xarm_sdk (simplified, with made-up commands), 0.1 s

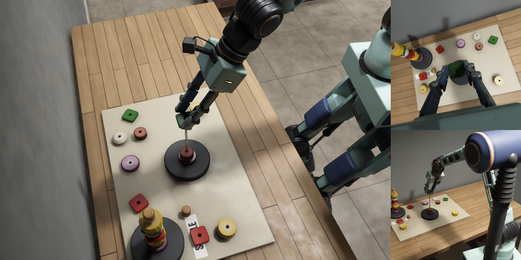R 628 174 234, 49 9 -87, 18 -98 0, 40. Base. Camera 660 650 844, -6 -57 -82, -99 11 0
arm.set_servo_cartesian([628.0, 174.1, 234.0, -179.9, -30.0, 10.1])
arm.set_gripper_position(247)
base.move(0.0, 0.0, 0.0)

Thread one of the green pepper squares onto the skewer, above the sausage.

arm.set_servo_cartesian([628.0, 174.1, 209.0, -180.0, -30.0, 10.2])
arm.set_gripper_position(236)
base.move(-0.2, -0.2, 0.0)
